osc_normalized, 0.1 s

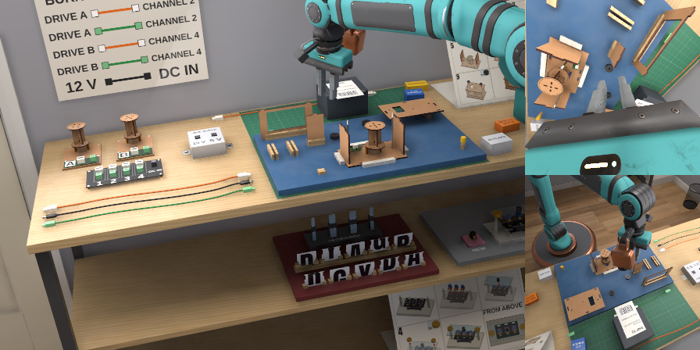R 574 509 161, 16 6 -99, 49 86 13, 22. Camera -995 382 808, 86 17 -48, 15 -99 -8

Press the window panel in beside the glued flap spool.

[0.040, 0.151, -0.007, 0.008, 0.054, -0.197, 0.59]
